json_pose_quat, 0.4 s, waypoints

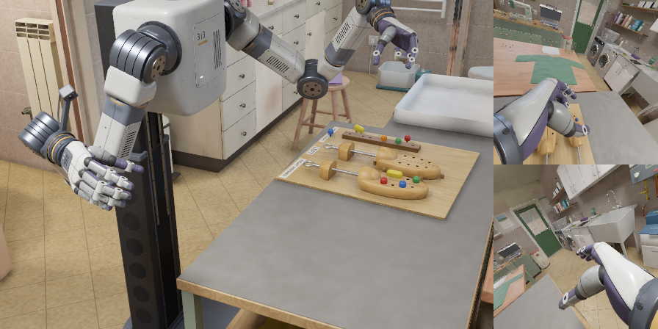R 224 -512 253, 87 31 -38, 40 -90 18, 96, tips 15 -12 123, 21 106 124, 4 106 125, -13 107 122, -28 104 102. L 565 141 316, -4 -79 -61, -100 5 1, 44, tips 15 -4 125, 15 -83 126, 6 -43 74, -10 -40 66, -21 -39 60. Base. Camera 788 -1280 725, -36 82 -44, 92 39 -3
{"right": {"position": [0.224, -0.512, 0.253], "rotation": [0.041, -0.801, -0.220, -0.555], "gripper": 0.096, "thumb": [0.015, -0.012, 0.123], "index": [0.021, 0.106, 0.124], "middle": [0.004, 0.106, 0.125], "ring": [-0.013, 0.107, 0.122], "little": [-0.028, 0.104, 0.102]}, "left": {"position": [0.565, 0.141, 0.316], "rotation": [0.321, 0.621, -0.649, 0.300], "gripper": 0.044, "thumb": [0.015, -0.004, 0.125], "index": [0.015, -0.083, 0.126], "middle": [0.006, -0.043, 0.074], "ring": [-0.010, -0.040, 0.066], "little": [-0.021, -0.039, 0.060]}, "base": [0.000, 0.000, 0.000]}

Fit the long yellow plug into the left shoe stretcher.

{"right": {"position": [0.224, -0.513, 0.253]}, "left": {"position": [0.535, 0.237, 0.276], "rotation": [0.285, 0.653, -0.645, 0.275], "gripper": 0.023, "thumb": [0.015, -0.018, 0.125], "index": [0.015, -0.070, 0.126], "middle": [0.007, -0.043, 0.074], "little": [-0.021, -0.039, 0.059]}}
